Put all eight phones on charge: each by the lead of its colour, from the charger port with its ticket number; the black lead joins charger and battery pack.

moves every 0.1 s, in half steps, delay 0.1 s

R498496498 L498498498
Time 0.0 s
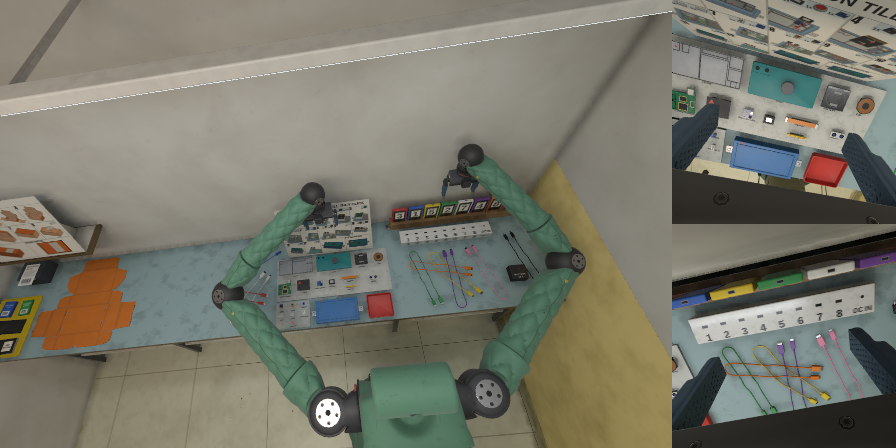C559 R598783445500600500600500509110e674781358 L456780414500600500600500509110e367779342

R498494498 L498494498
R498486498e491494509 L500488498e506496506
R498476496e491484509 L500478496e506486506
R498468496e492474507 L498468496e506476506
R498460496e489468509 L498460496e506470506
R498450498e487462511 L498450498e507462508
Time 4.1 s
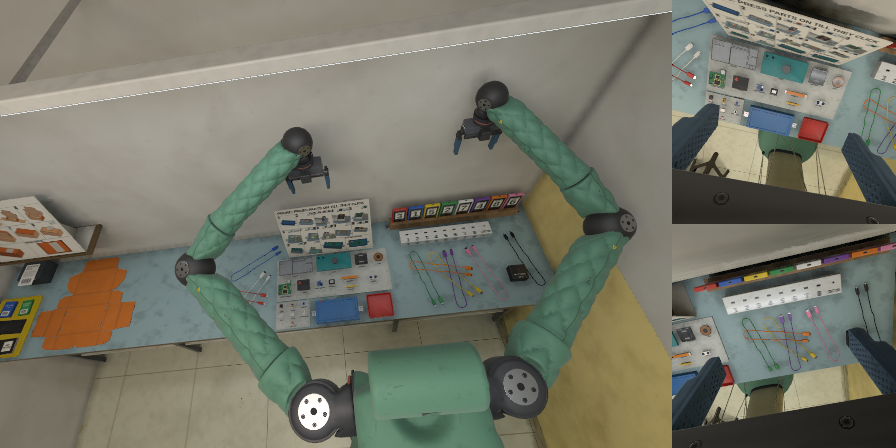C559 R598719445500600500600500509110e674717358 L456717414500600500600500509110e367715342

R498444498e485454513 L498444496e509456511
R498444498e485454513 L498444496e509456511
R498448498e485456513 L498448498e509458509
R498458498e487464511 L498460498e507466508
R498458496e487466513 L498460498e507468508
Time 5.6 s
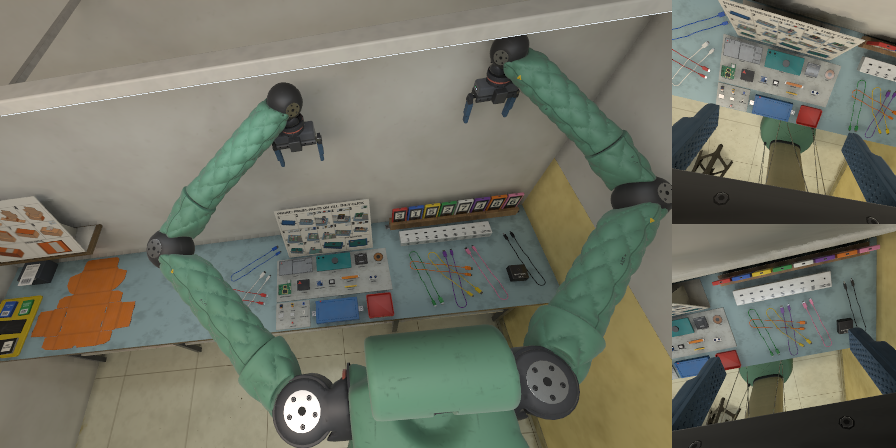C559 R599684445500600500600500509110e674683358 L456681414500600500600500509110e368681342

R498452496e487458513 L498454496e507460508
R498450496e485458513 L498450496e509460511
R498452496e485460513 L498452496e509462511
R498456498e485462513 L498456498e509464511
R498458498e485462513 L498460498e509466511
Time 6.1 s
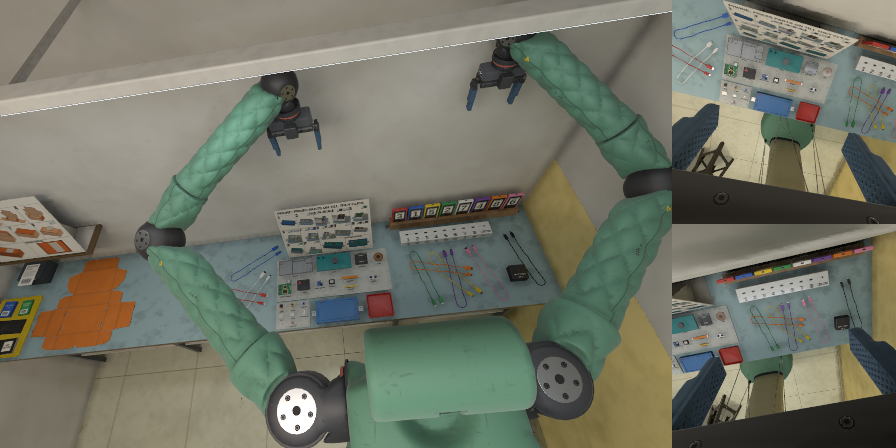C559 R598672445500600500600500509110e674670358 L456669414500600500600500509110e367668342

R498462496e487466513 L498464496e507470508
R498468496e489470511 L498470496e505472508
R496480496e487480511 L498480496e505482508
R496490496 L498490496
hold
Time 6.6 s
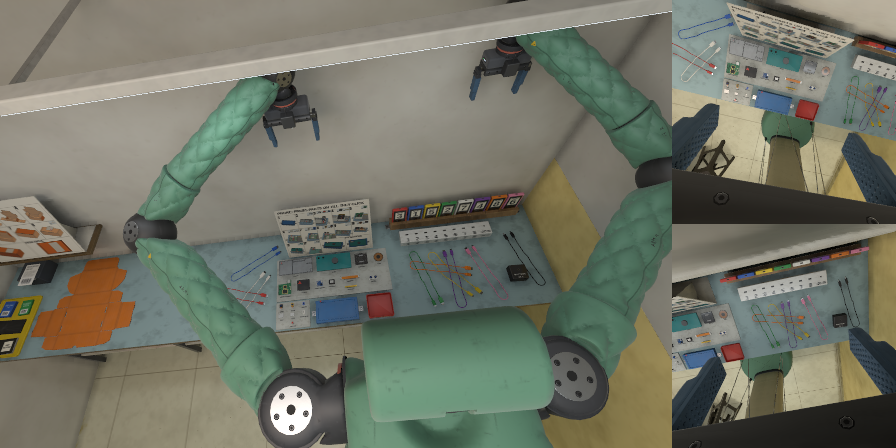C559 R598664445500600500600500509110e675661358 L456661414500600500600500509110e367659341

hold
hold
hold
L500508494502498498496e500498500
L503524492504498496485e491484487
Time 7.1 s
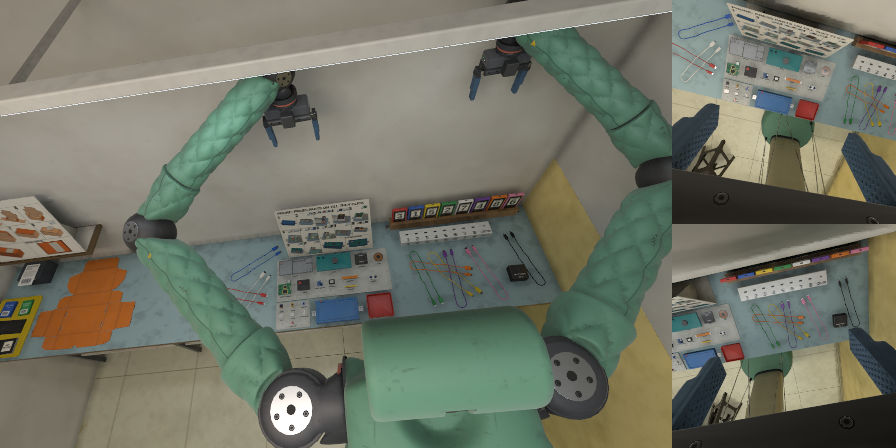C559 R598664445500600500600500509110e675661358 L456661414500600500600500509110e367659341

L505550488506496496500e482474475
L509574487508494495471e476476468
L513600485511492491500e472516472
R498496498 L515620483515490487484e473550478
L517628485515490487500
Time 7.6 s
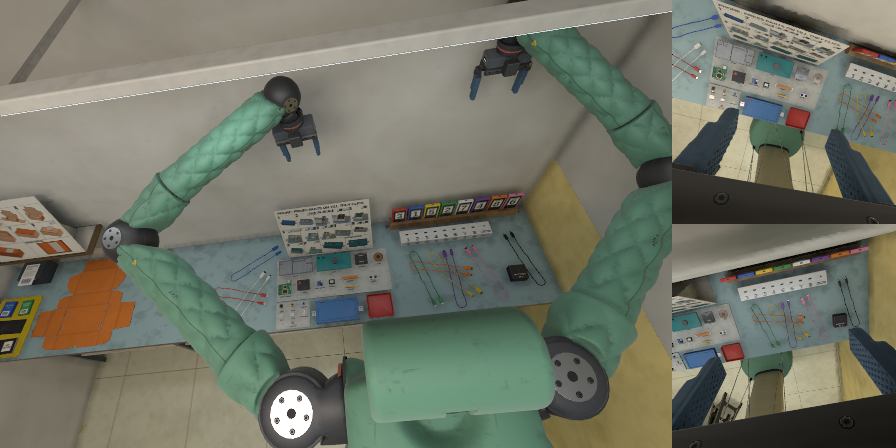C559 R599663445500600500600500509110e675661358 L459678412504600506599495514078e360655333

L517630483515488487483
L517628483515488489500
L519620481515490489490e485564485
Re487502511 L519608481513492489500e491556487
L515588485511492491496e495550492
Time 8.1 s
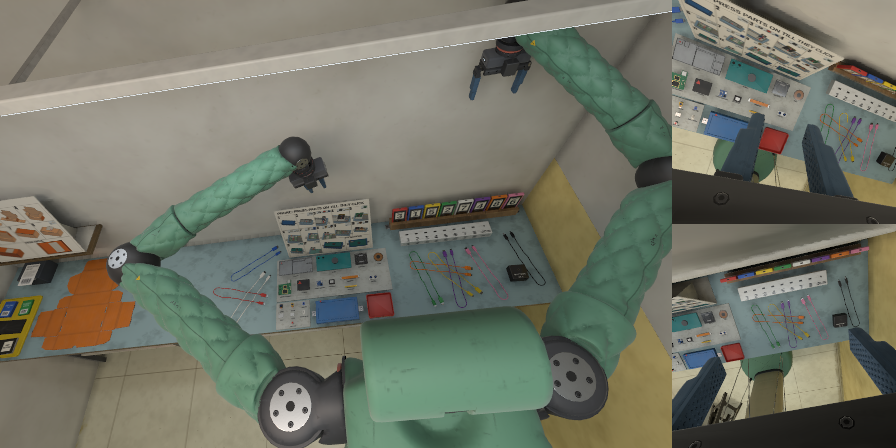C559 R598663445500600500600500509110e675661358 L464713408513597521596482523034e353673326

L509558491506494494500e498540498
L505536492504498496500e502522502
L502518494e502514504
hold
hold
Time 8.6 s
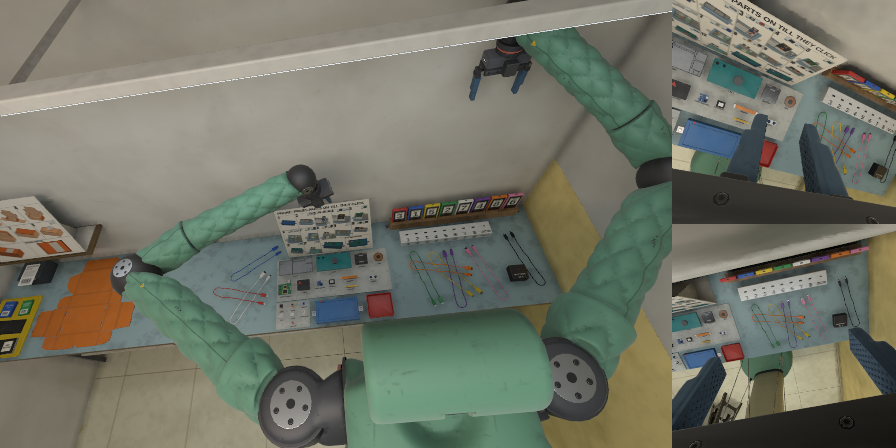C559 R598664445500600500600500509110e675661358 L466729406517595527594476525030e351680323

hold
hold
hold
L498494496
L498494496
L498494496
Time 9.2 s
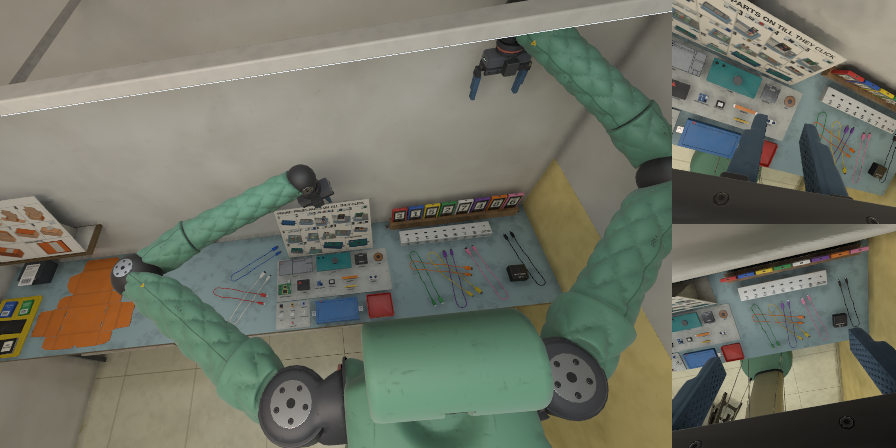C559 R598663445500600500600500509110e675661358 L467728406517595527594476525030e351680323

hold
hold
hold
R496498496
R488498493500500502500
R477500490498500506500e485498513
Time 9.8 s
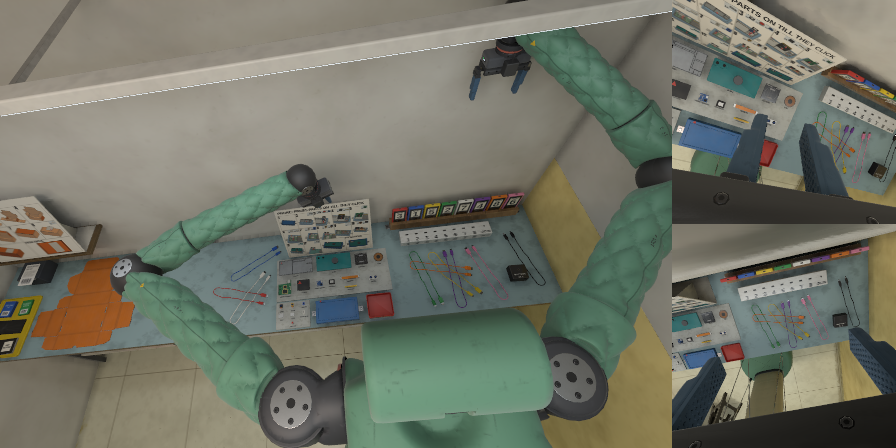C559 R598664445500600500600500509110e675661358 L467728406517595527594476525030e350680323

R463504486495500510500e485496513
R449506481495500514500e483496515
R437508476491502517500e481498517
R424508469489504521500e477494521
R414506462484504523500e477490519
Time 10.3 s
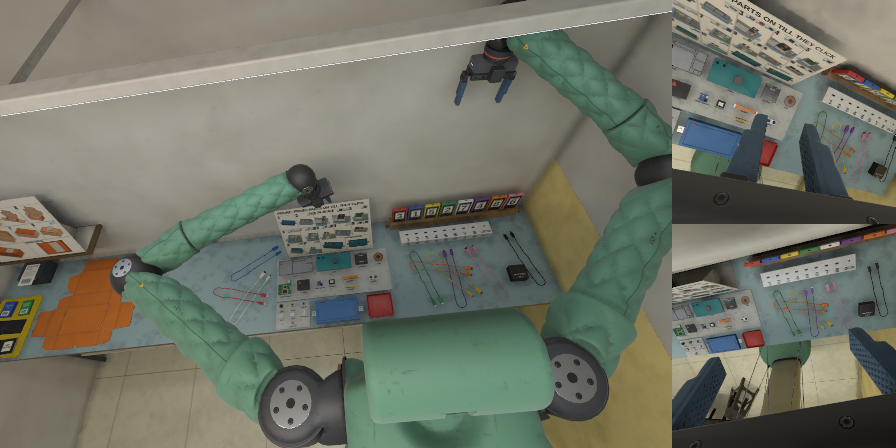C559 R587666441490599495599511509110e674660359 L466728406517595527594476525030e350680322

R405506454480506525500e477492519
R399504445476508527500e477492519
R396500439472510528500e477486517
R394494433466514530500e477486517 L500498496
R394490427460518529500e475486518
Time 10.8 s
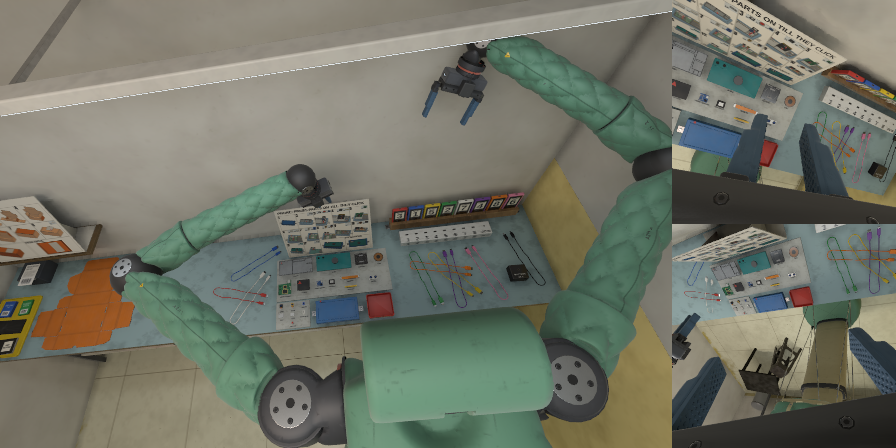C559 R559668427464590475593536495110e671656360 L466728406517595527594476525030e350680322

R397484425456520527500e475486518
R400478427450522523500e475490518
R408472432447522521500e473486518
R414470436445524518500e475486516
R418466443441526514500e477486515
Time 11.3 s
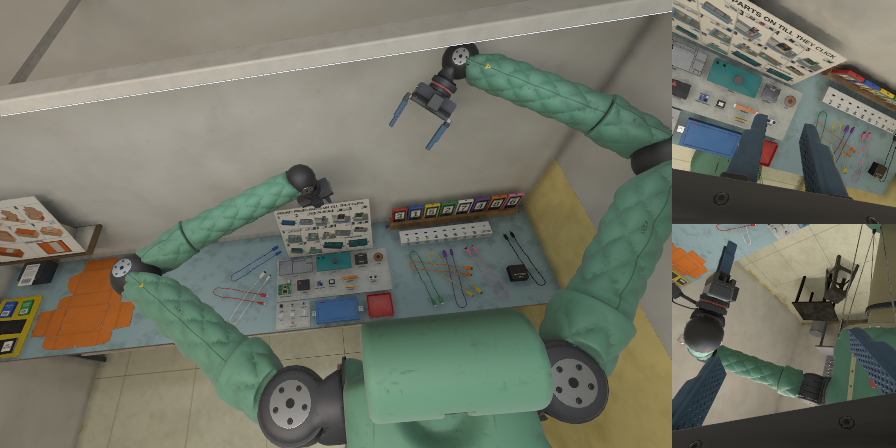C559 R532663409440563450580544459110e667650362 L466728406517595527594476525030e350680322

R425464451441526510500e475486516
R432466460439526508500e477488515
R442470472442526504500e479490513
R449472479442524500500e479490513
R455476487446522499500e481494513
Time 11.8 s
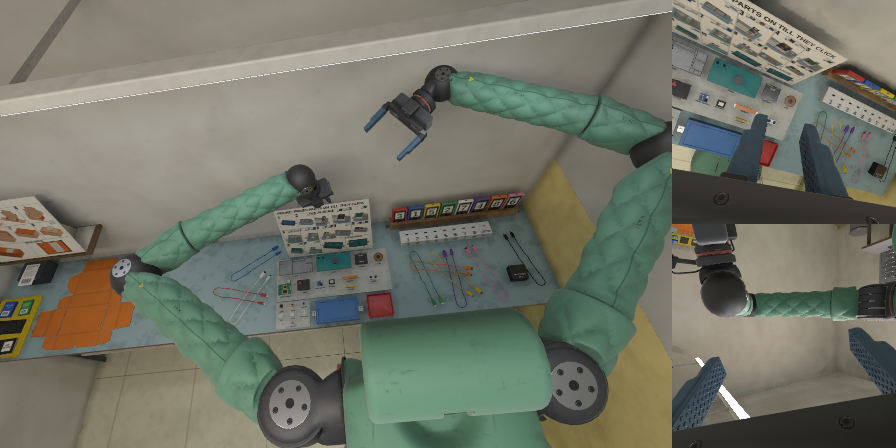C559 R513656398424528442563515424110e664645363 L466728406517595527594476525030e350680322

R460480491450520499500e481494513
R468486496456520497500e483496511
R476488500462516498500e485500511
R480492501468514498500e483498511
R486494501474510496500e485500511
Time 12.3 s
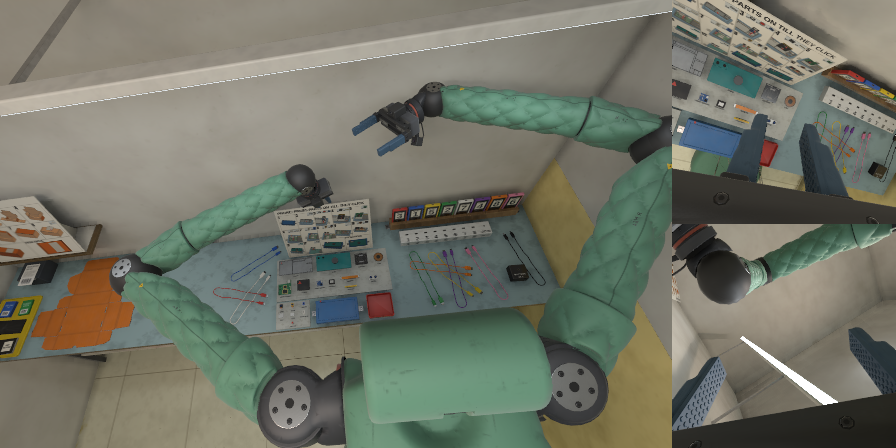C559 R504652398415508448550481415110e662641364 L466728406517595527594476525030e350680323

R492494501482508497500e485502511
R496498502490504499500e487504511
R498498498496502500500
hold
R502496496
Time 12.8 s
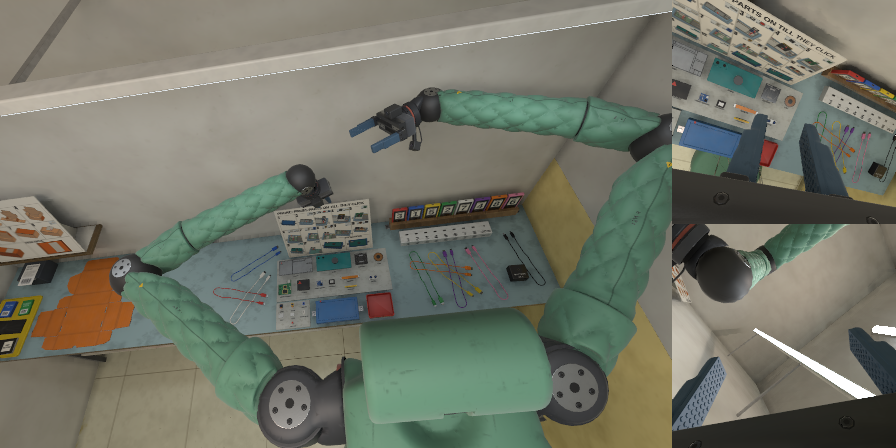C559 R501652399412503452544468416110e661640364 L466728406517595527594476525030e350680322

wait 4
R504496494
R504494494
hold
hold
R502498496
R500494494
R493478486496498502500
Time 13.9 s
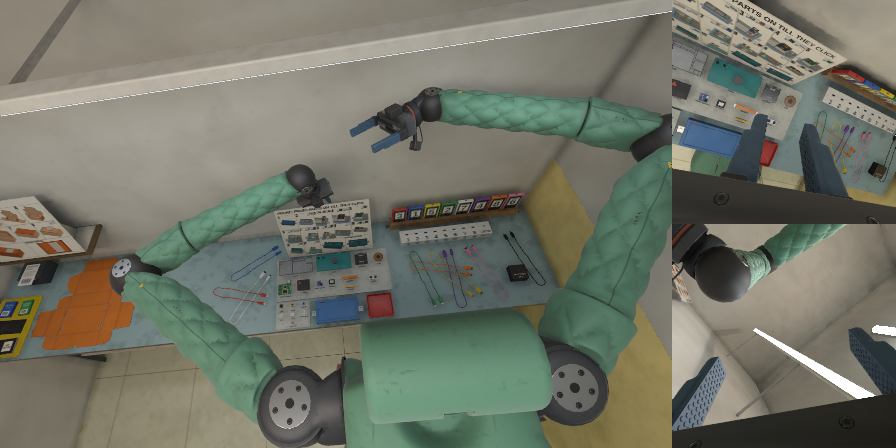C559 R502651398412503452544468416110e661640363 L466728406517595527594476525030e350680322

R482450471492494503500e473486514
R471420452488488505500e465474516
R458390429482484507500e455462517
R452368411478480507500e447452517
R447346390474474506500e439442514
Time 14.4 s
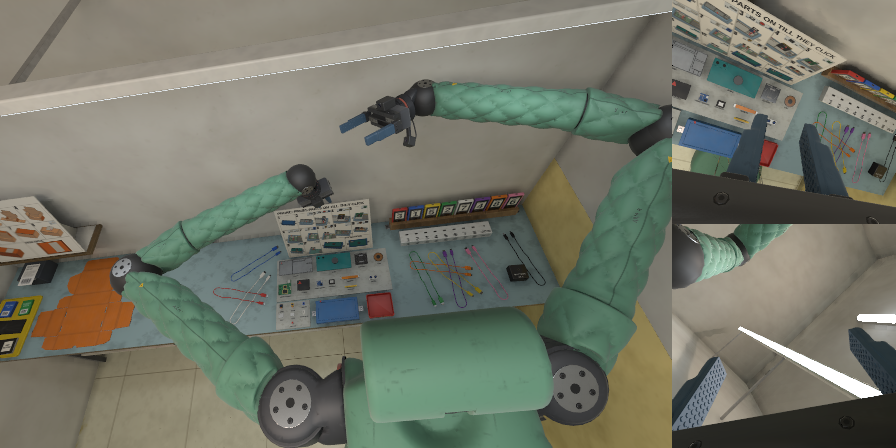C559 R495635389416495446552461424110e657633365 L466728406517595527594476525030e350680322

R448334372470470504500e433434510
R451328353466466502500e428428505
R458330341464462500500e426424501
R465338333464460498500e422422495
R473348330464458494500e423424489
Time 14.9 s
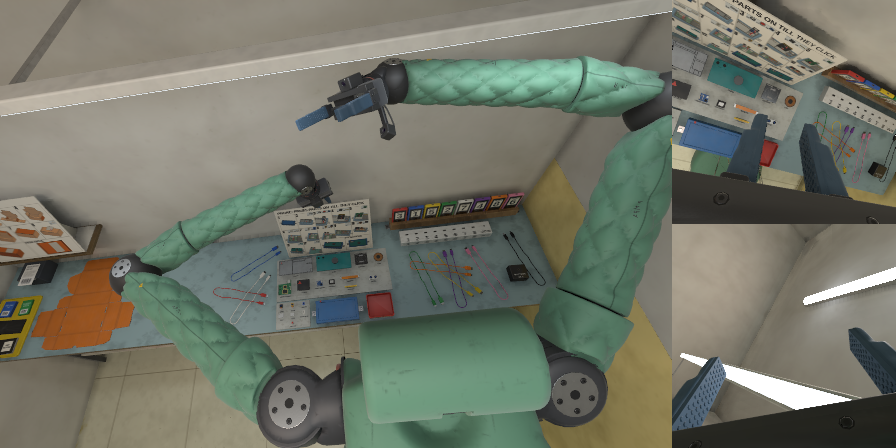C559 R481592354435475428570444455110e641612364 L466728406517595527594476525030e350680322

R479362328465458490500e423426483
R482382341467460488500e427432479
R506496496500500500500
hold
hold
